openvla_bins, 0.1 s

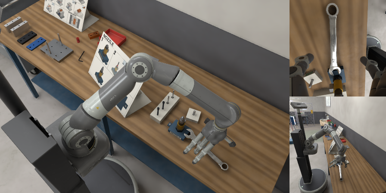R 305 227 1233, -10 57 82, -77 48 -43, 128, tips 0 -78 176, 30 124 157, 0 73 178, -30 124 157. Base. Camera 1237, 1 -58 -81

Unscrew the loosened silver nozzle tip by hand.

120 123 127 127 132 132 185 128 129 128 128 128 128 128 124 128 128 128 128 128 128 128
